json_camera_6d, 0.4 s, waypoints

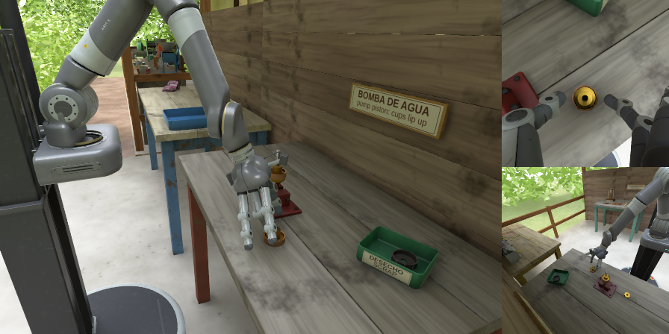R 59 130 811, 43 87 25, -27 39 -88, 64, tips 0 -45 176, 30 124 157, 0 43 178, -30 124 157. Camera 1334, 1 -92 -40
{"arm": {"position": [0.059, 0.130, 0.811], "rotation": [0.862, -0.312, -0.399, -0.269, 0.386, -0.883], "gripper": 0.064, "thumb": [0.000, -0.045, 0.176], "index": [0.030, 0.124, 0.157], "middle": [0.000, 0.043, 0.178], "ring": [-0.030, 0.124, 0.157]}}

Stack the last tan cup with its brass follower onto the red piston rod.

{"arm": {"position": [0.058, 0.134, 0.812], "rotation": [0.862, -0.313, -0.399, -0.268, 0.385, -0.883], "gripper": 0.065, "thumb": [0.000, -0.045, 0.176], "index": [0.030, 0.124, 0.157], "middle": [0.000, 0.043, 0.178], "ring": [-0.030, 0.125, 0.157]}}
